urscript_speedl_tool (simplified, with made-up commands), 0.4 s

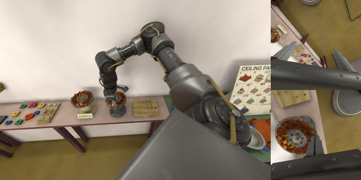R -134 511 427, 0 100 2, 7 1 -100, 2. L -554 195 109, 0 100 0, -69 0 -72, 110. Base. Head -46 43. Camera 693, 0 68 73, 100 0 0

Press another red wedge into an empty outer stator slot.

right: speedl(in_tool([-0.002, 0.002, 0.026, 0.11, -0.01, 0.00]), a=5)
right: rq_move(249)
left: speedl(in_tool([0.000, 0.000, 0.000, 0.00, 0.00, 0.00]), a=5)
left: rq_move(0)
set_base([0.000, 0.000, 0.000])
set_head([0.00, 0.00])
